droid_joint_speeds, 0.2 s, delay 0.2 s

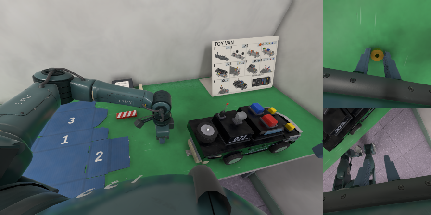R joints 115 72 -89 133 -67 103 62, 301 -265 276, 1 0 -100, 3 -100 0, 31. L joints 77 33 -99 108 -106 78 7, 397 103 18, 0 0 -100, 94 35 0, 29. Torso joints 383. Base. Head 16 46. Camera 107 22 513, 67 19 -72, 27 -96 0

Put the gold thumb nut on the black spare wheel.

[0.00, 0.00, 0.00, 0.00, 0.00, 0.00, 0.00, 0.72, 0.15, 0.04, 0.10, 0.12, 0.16, 0.15, 0.02, 0.79, 0.000, 0.000, 0.000, 0.00, 0.00, 0.00]
